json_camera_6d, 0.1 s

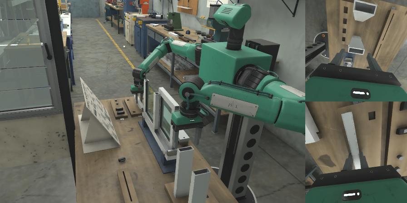R -96 -1 1659, -2 90 44, -96 11 -27, 21. L 120 147 837, -3 90 44, -95 11 -28, 72. Base. Camera 1577, 2 -90 -44
{"right": {"position": [-0.096, -0.001, 1.659], "rotation": [0.294, 0.429, -0.854, -0.955, 0.110, -0.274], "gripper": 0.021}, "left": {"position": [0.120, 0.147, 0.837], "rotation": [0.297, 0.427, -0.854, -0.955, 0.108, -0.278], "gripper": 0.072}, "base": [0.000, 0.000, 0.000]}

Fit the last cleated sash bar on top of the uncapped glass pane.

{"right": {"position": [-0.097, -0.005, 1.657], "rotation": [0.293, 0.429, -0.855, -0.956, 0.107, -0.274], "gripper": 0.012}, "left": {"position": [0.119, 0.147, 0.837], "rotation": [0.297, 0.428, -0.854, -0.955, 0.108, -0.277], "gripper": 0.072}, "base": [0.000, 0.000, 0.000]}
